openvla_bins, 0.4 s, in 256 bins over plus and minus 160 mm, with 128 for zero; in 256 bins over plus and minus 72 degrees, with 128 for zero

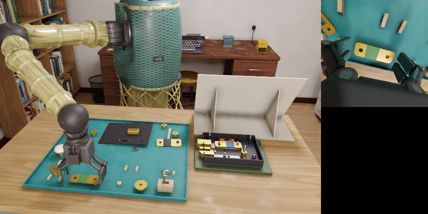R -254 235 865, 0 88 47, 99 5 -10, 112. Base. Camera 641, 0 -88 -48

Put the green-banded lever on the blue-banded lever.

128 132 130 128 128 128 254 128 128 128
